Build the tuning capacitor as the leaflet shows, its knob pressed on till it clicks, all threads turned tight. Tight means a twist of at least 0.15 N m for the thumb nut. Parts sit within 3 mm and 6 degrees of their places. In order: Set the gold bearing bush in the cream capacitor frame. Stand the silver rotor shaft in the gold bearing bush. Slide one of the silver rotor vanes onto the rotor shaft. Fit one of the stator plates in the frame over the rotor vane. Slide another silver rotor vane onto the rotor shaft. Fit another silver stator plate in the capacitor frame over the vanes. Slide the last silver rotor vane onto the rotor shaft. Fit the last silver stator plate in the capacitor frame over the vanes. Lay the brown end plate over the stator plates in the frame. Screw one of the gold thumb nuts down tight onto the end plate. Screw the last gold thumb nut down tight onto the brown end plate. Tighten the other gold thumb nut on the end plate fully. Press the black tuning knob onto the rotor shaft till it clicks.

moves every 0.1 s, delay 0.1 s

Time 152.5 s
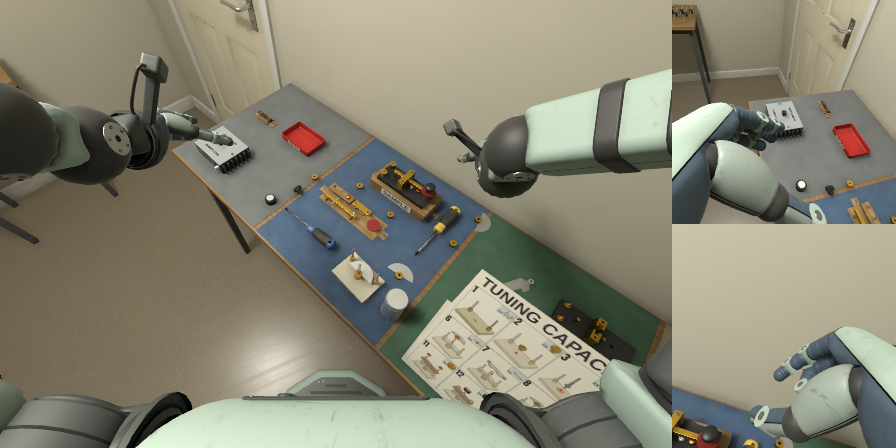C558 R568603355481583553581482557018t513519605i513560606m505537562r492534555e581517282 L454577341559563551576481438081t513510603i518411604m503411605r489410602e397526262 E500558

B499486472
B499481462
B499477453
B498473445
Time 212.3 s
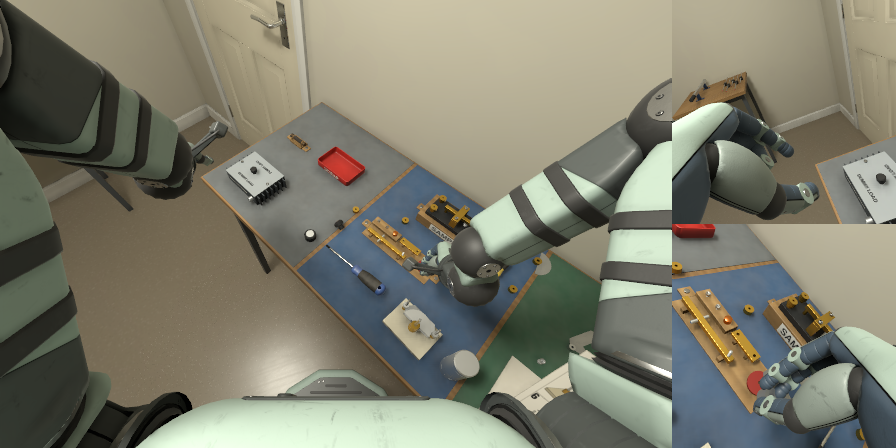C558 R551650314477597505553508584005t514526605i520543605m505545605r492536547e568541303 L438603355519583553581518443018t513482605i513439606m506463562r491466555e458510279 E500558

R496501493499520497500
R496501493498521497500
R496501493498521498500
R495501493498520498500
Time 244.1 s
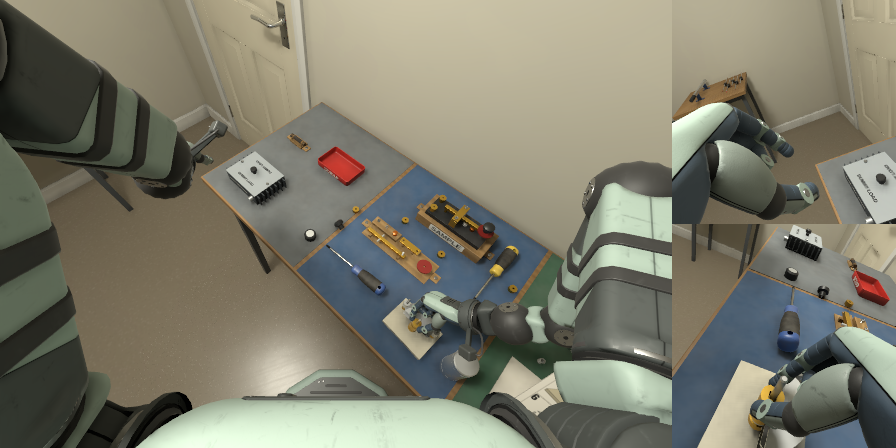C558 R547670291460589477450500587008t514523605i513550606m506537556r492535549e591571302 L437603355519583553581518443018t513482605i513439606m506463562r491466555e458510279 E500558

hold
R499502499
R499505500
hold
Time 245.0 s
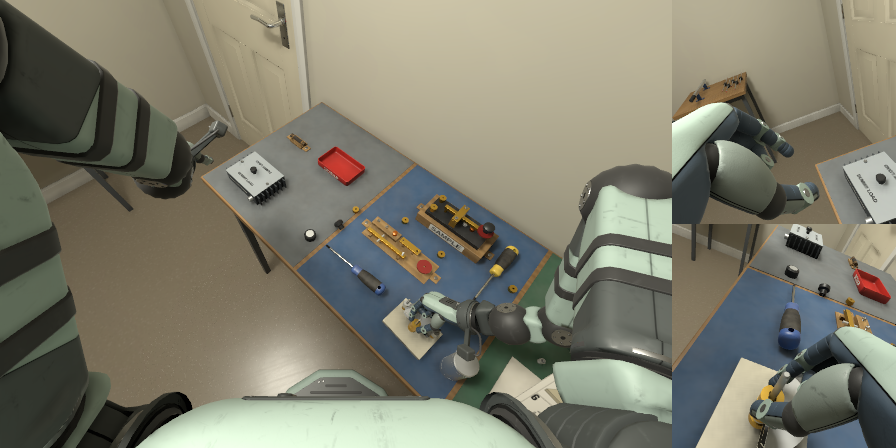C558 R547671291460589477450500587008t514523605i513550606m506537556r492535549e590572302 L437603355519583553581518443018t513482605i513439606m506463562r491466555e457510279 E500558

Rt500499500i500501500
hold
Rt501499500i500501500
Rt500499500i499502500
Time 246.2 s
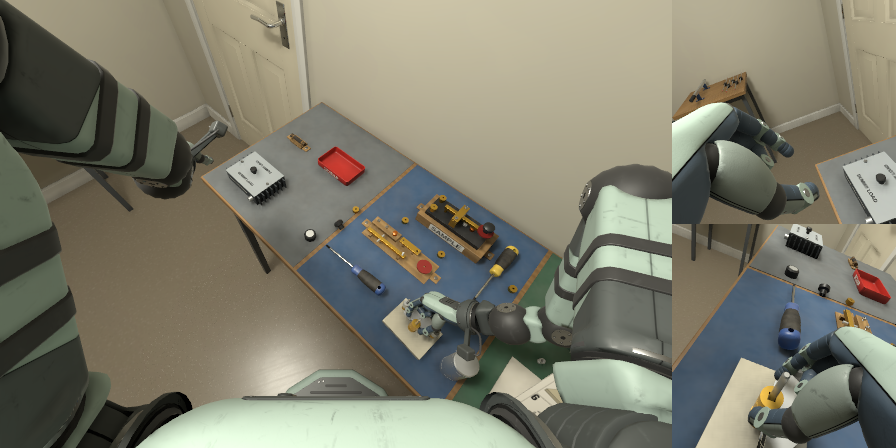C558 R547670291460589477450500587018t513518605i512561606m506536561r492534555e590571302 L437603355519583553581518443018t513482605i513439606m506463562r491466555e457510279 E500558

R499470499500494500500m499501501
R499463498500492500500i500499500
R499469498500493499500m500500501
R499483499
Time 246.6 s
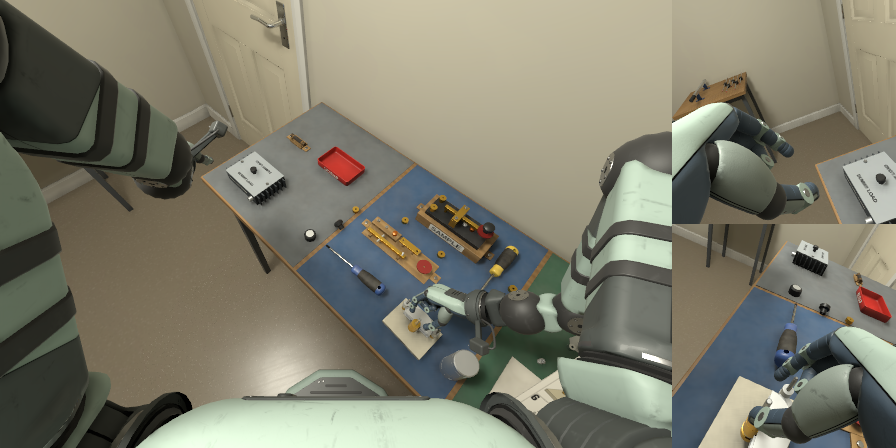C558 R547658291463589474442500582018t513518605i512560606m505536562r492534555e587557302 L437603355519583553581518443018t513482605i513439606m506463562r491466555e458510279 E500558

R500495499500499500500
hold
hold
hold
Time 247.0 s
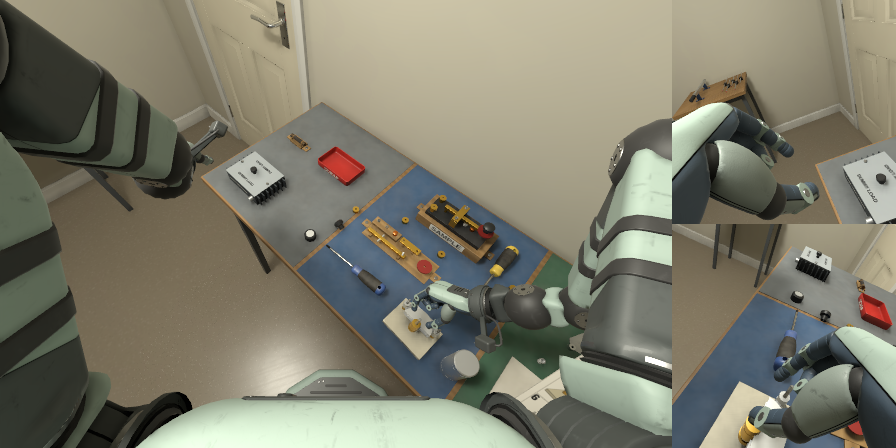C558 R547657291463589473442500581018t513518605i513560606m506536562r492534555e587555302 L437603355519583553581518443018t513482605i513439606m506463562r491466555e457510279 E500558

hold
Rt500497501i500504501m499500504
Rt499489501i501514501m499504519
Rt500479500i503521500m498524536
Rt500476498i506523498m499544537
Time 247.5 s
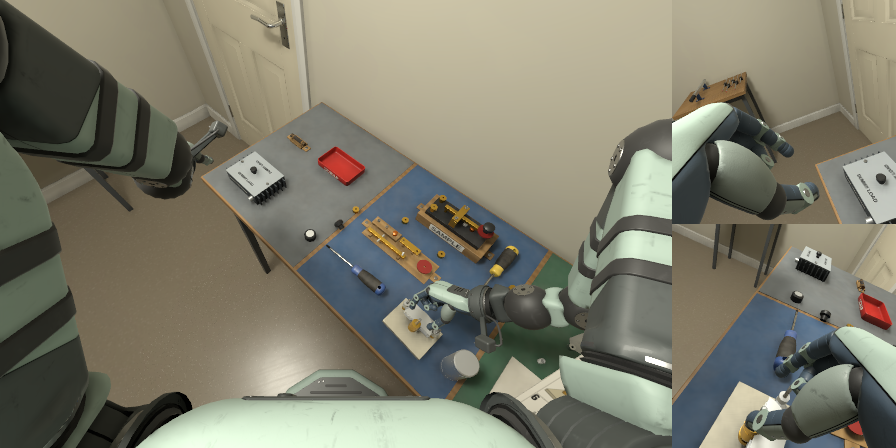C558 R547657291463589473442500581036t512508606i513573607m504540583r492534555e587555302 L437603355519583553581518443018t513482605i513439606m506463562r491466555e458510279 E500558

Rt500481497i506516497m500544523
Rm502531506
Rt500496499i502502499m502516500
hold
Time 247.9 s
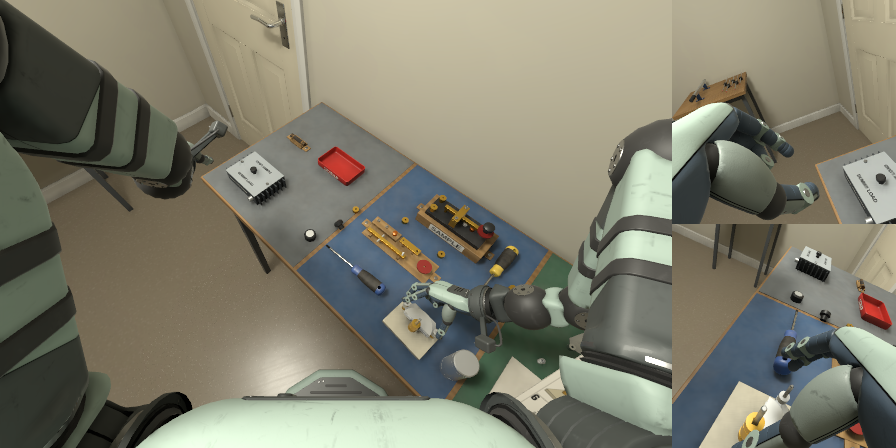C558 R547657291463589473442500581081t512490603i519586605m505586605r492534555e587555302 L437603355519583553581518443018t513482605i513439606m506463562r491466555e458510279 E500558

hold
hold
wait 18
R508499502499507498500t500506501i501500500m500498500
R517498505497514495500t500510501i501497500m500494500
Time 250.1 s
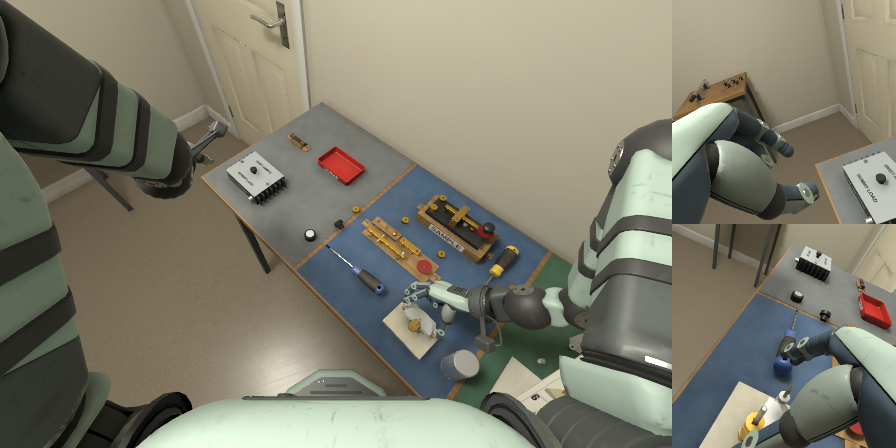C558 R549657291463589474444501583081t513491604i520585606m505589605r492534555e588555301 L437603355519583553581518443018t513482605i513439606m506463562r491466555e458510279 E500558

R522497505495518494500t500512501i500493500m500491500
R523497505495519495500t500512500i500492499m500489500
R523497505496519495500t500511500m500489500
R523497505496519495500t500511500i500495499m500489500e499491498
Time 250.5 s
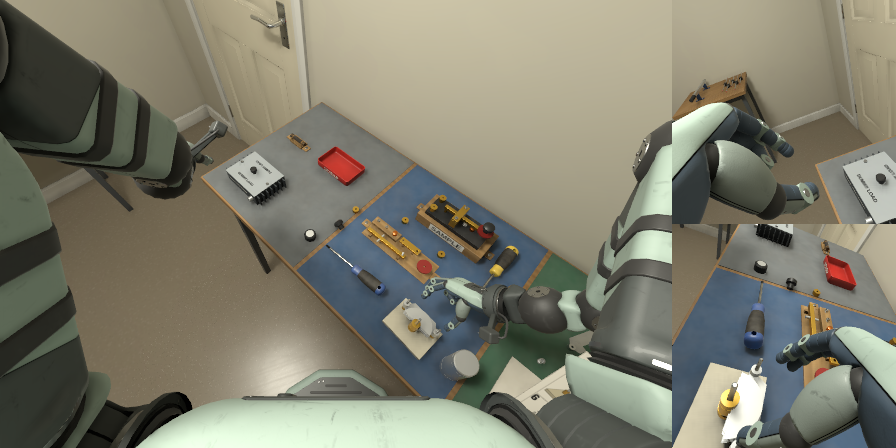C558 R558656294463590478469511594058t513506604i520575606m505577605r492534555e590550299 L437603355519583553581518443018t513482605i513439606m506463562r491466555e457510279 E500558

R524497505496518496500t500511500i500493500m500489500
R524497505495518496500t500506500i500491500m500489500
R525497505495519496500t500504500i500489500m500489500
R526497504496519496500t500503500i500489500m500495500
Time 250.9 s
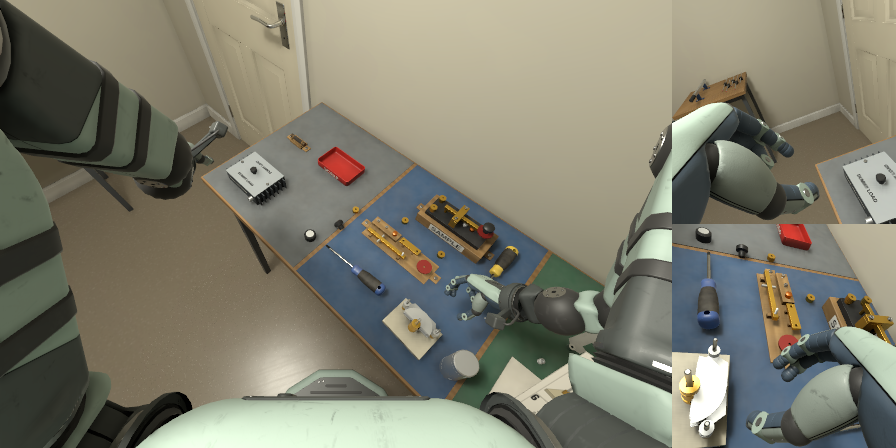C558 R569655297463591481495519598037t513515604i520566605m505563605r492534555e589546298 L437603355519583553581518443018t513482605i513439606m506463562r491466555e457510279 E500558

R527496504496519497500t500503500i500495500m500495500
R527496503496519497500t500503500i500496500
R528496503496519497500t500499500i500499500m500499500
R528497502497519497500t500504499i500496499m500498499r500500499
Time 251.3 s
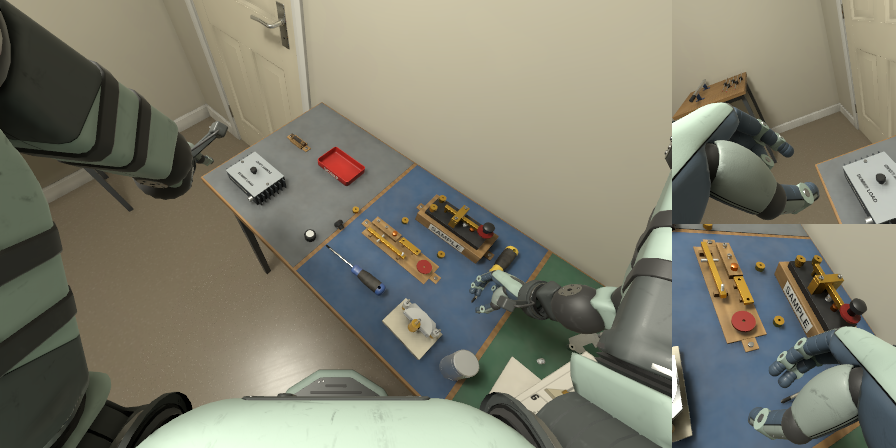C558 R580654299463592486523524594029t513518605i520559605m505559605r492534555e588543297 L437603355519583553581518443018t513482605i513439606m506463562r491466555e457510279 E500558

R530496501497519497500t500501500i500499500m500499500r499500500
R530496500497519497500t500502500i500499500r499500500
R530496499497519497500t500505500i500498500m500498500r500500499
R531496499498519496500t500501500i500501500m500501500r501500500e491497503
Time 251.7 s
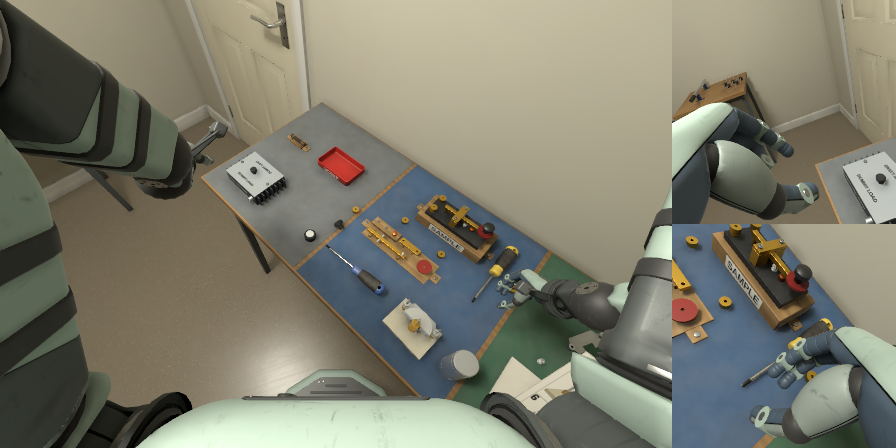C558 R593653300463593492549527583025t513520604i520557605m505558605r491534555e587540296 L437603355519583553581518443018t513482605i513439606m506463562r491466555e457510279 E500558

R532496498498519496500e491499504
R532497497498519496500r500500501
R532497495498519496500
R533498493499519495500
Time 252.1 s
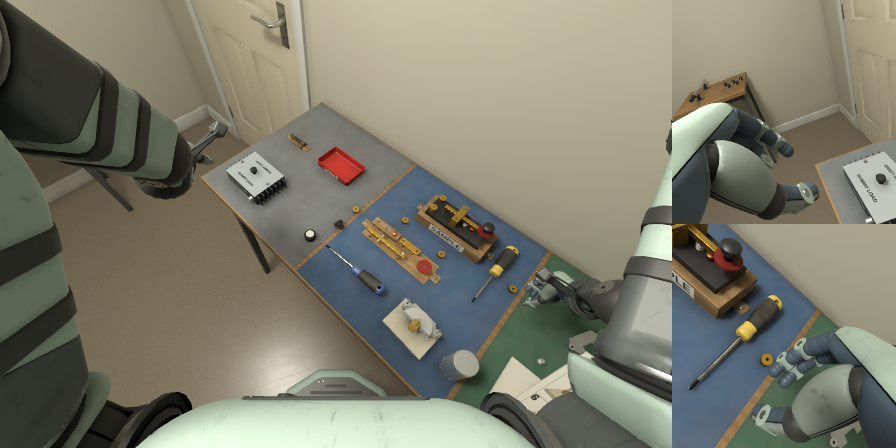C558 R607652299467594499571525566026t513520604i520559605m505559605r492534555e585539297 L437603355519583553581518443018t513482605i513439606m506463562r491466555e457510279 E500558

R533499491499519494500
R532501489498519494500
R531502486498518493500
R530504484498518492500
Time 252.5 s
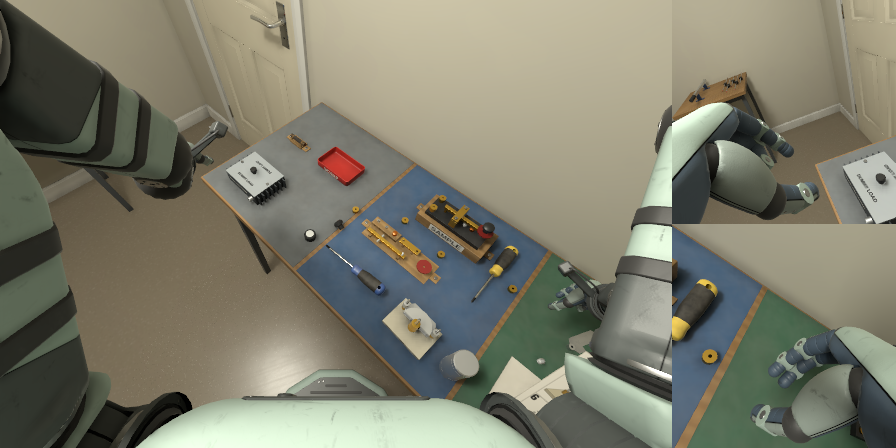C558 R621652295476597504588520544026t513520604i520559605m505559605r491534556e584541298 L437603355519583553581518443018t513482605i513439606m506463562r491466555e457510279 E500558

R528507482498518492500
R526510480498518491500
R523513478498517490500
R519516478497516490500
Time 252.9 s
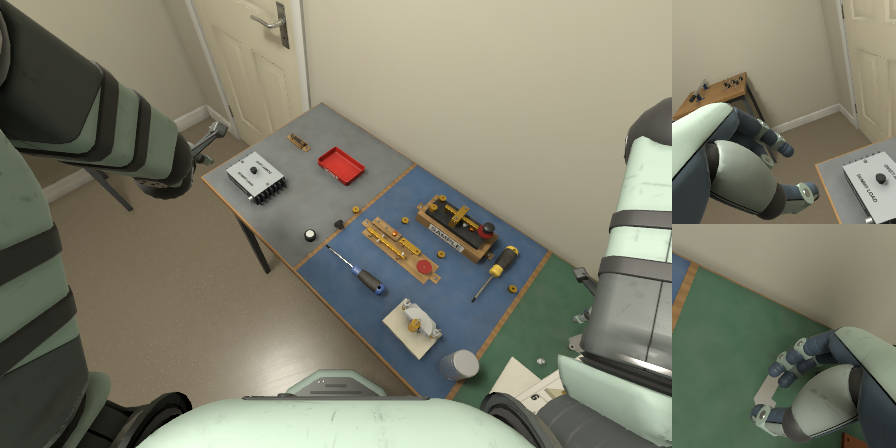C558 R633657287490599506598509520026t513520604i520559605m505559605r491534556e583549302 L437603355519583553581518443018t513482605i513439606m506463562r491466555e457510279 E500558

R515521479497516489500e486540515
R511525483497516489500e482543515
R505528489497513491500
R502526494497509493500
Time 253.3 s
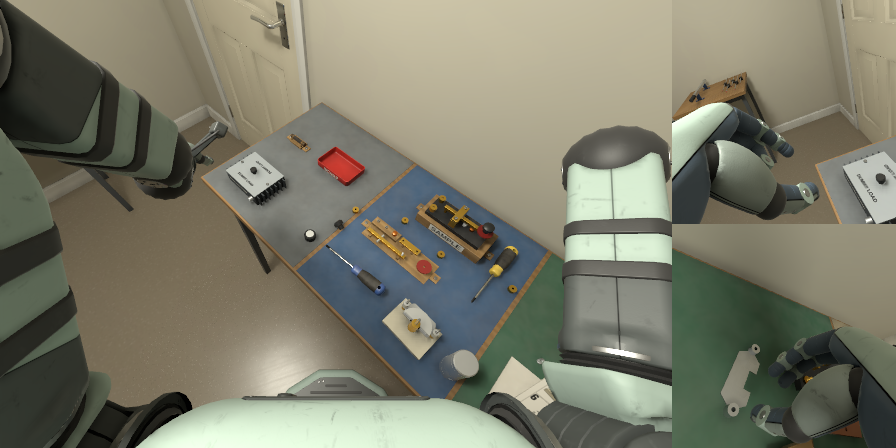C558 R638667280505600501600495499026t513520604i520559605m505559605r491534556e578566307 L437603355519583553581518443018t513482605i513439606m506463562r491466555e457510279 E500558

R500516497498505496500
hold
hold
hold
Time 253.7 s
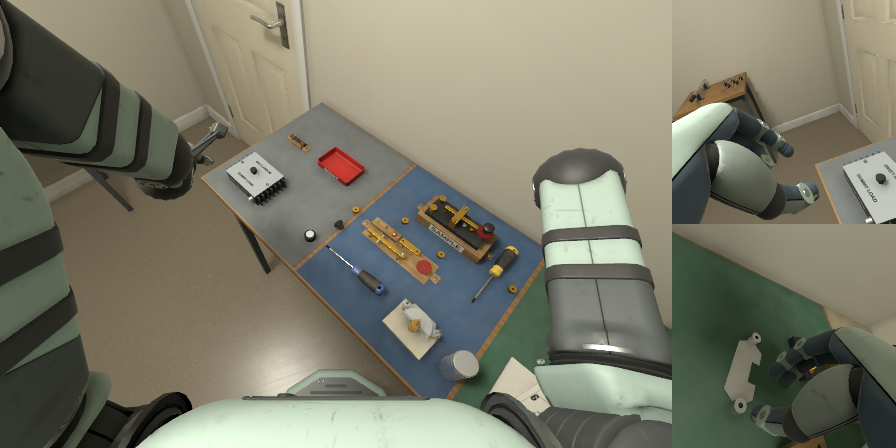C558 R639671280508600499600492495026t513520604i520559605m505559605r491534556e576571308 L437603355519583553581518443018t513482605i513439606m506463562r491466555e457510279 E500558

R499508499
R499517498
R499522498500501500500
R499521498
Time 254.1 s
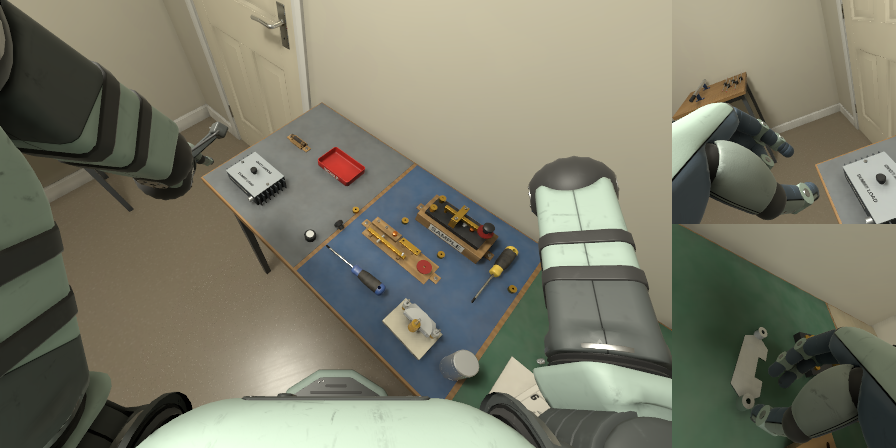C558 R639677279508600499600492494026t513520604i520559605m505559605r491534556e577576307 L437603355519583553581518443018t513482605i513439606m506463562r491466555e458510279 E500558

R499518499
R499514499
R499507499
R499502498500501500500
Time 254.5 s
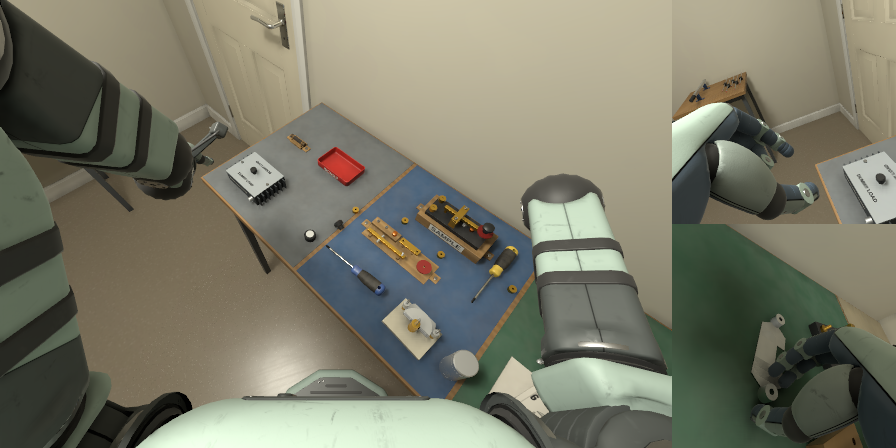C558 R639683279508600499599492494026t513520604i520559605m505559605r491534556e577581307 L437603355519583553581518443018t513482605i513439606m506463562r491466555e457510279 E500558

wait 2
Rt499500500i500498500m500499500
Rt499504500i500495500m500495500
hold
Ri500495500m500495500
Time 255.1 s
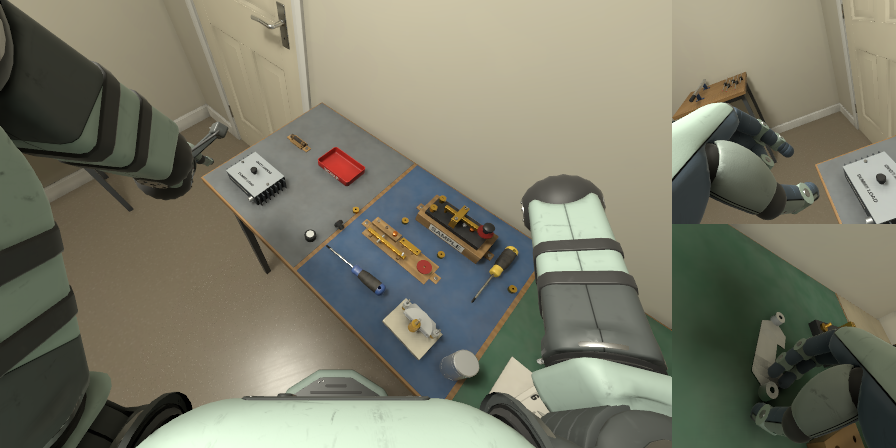C558 R639683279508600499599492493022t513521604i520556605m505556605r491534556e578581307 L437604355519583553581517443018t513482605i513439606m506463562r491466555e458510279 E500558

Rt500504500i500495500m500495500
R501501499t500504500i500495500m500495500
Rt500505500i500495500m500495500
Rt500506500i500494500m500495500
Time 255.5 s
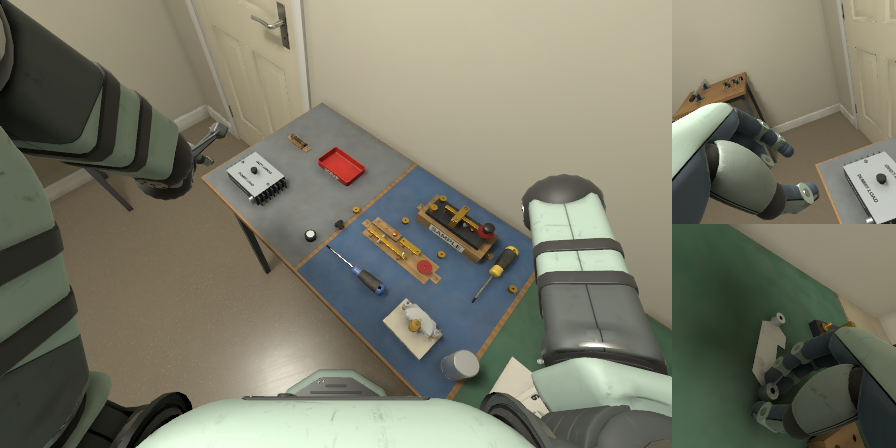C558 R639683279508600499599492493015t513522605i520550606m505550605r491534556e578581307 L438604355519583553581517443018t513482605i513439606m506463562r491466555e458510279 E500558

Rt500507500i500494500m500495500
Rt500508500i500494500m500495500
Rt500509499m500495500
Rt500507498m500499499
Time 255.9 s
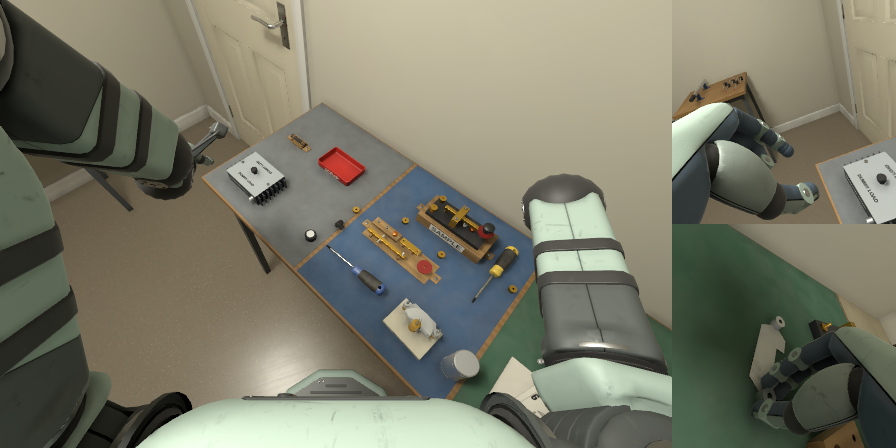C558 R639683280507600499599492493009t513524606i520544606m505545606r491534556e578581307 L438604355519583553581517443018t513482605i513439606m506463562r491466555e458510279 E500558

Rt500511496i499496498m500498498r500500499
Rt501516495i498495497m499496497r500500497
Rt501518495
Rt501516496i498495498
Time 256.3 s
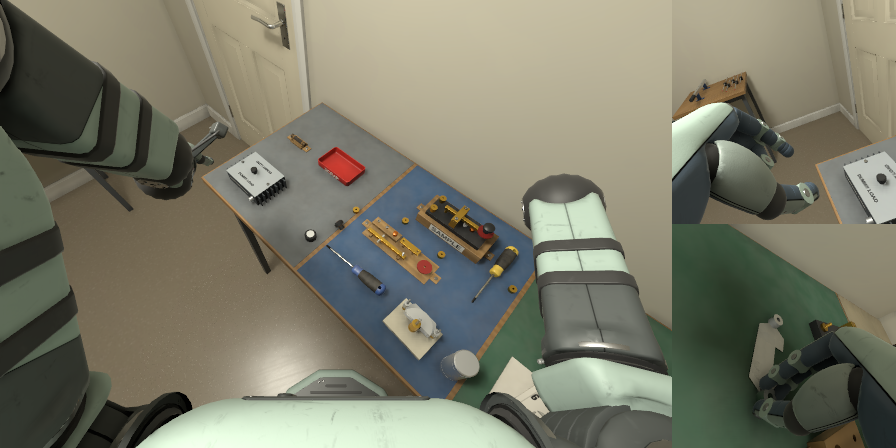C558 R638683280507600499599493493006t513525605i520543605m505544605r492534554e578581307 L438604355519583553581517443018t513482605i513439606m506463562r491466555e458510279 E500558

Rr500500498
Ri498493498m500495498r500500498
hold
R501500499r500500498
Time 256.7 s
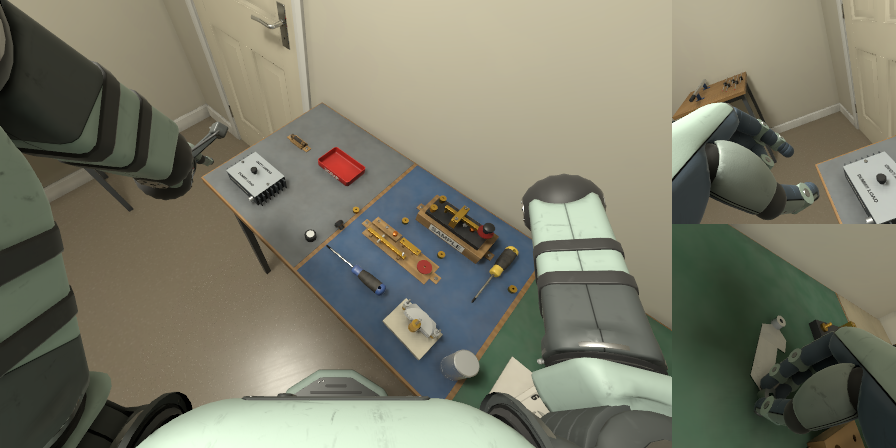C558 R639683280507600499599492493005t513526605i520544606m505544605r492534551e578581307 L438604355519583553581517443018t513482605i513439606m506463562r491466555e458510279 E500558

R501495499
R501488499
R501479499r500501498e496485503
R499476499
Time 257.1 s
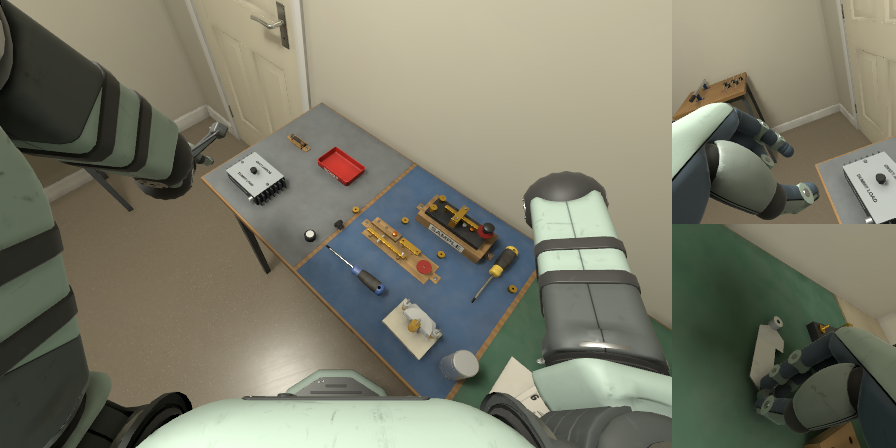C558 R638680279508600499599492493005t512527605i520544606m505545605r492534550e577578307 L437603355519583553581518443018t513482605i513439606m506463562r491466555e457510279 E500558

R498483499
R499492499
Rt501513496m500494497r500501499
hold
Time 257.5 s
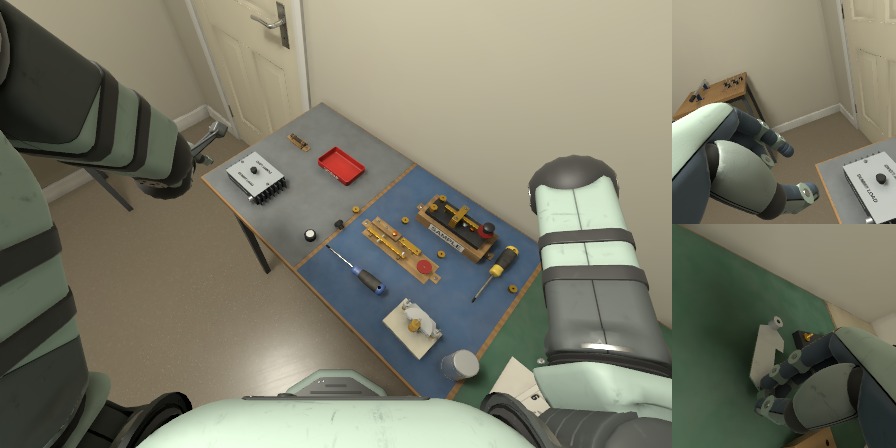C558 R639674279508600499599492493005t512527605i520544606m505545605r492535548e577574308 L437603355519583553581518443018t513482605i513439606m506463562r491466555e458510279 E500558

R498499500500501499500
R490493510502506496500
R481486520503511494500
R473481529503515492500
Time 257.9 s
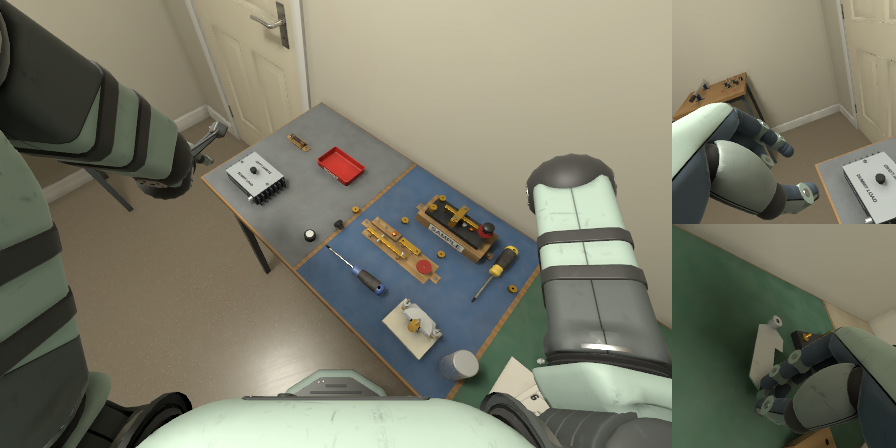C558 R636673282511599500599489487005t512527605i520544606m505545605r491536547e571571309 L437603355519583553581518443018t513482605i513439606m506463562r491466555e457510279 E500558

R469479532503517491500
R467479534502518492500
R464480535502518493500
R461482534501518494500
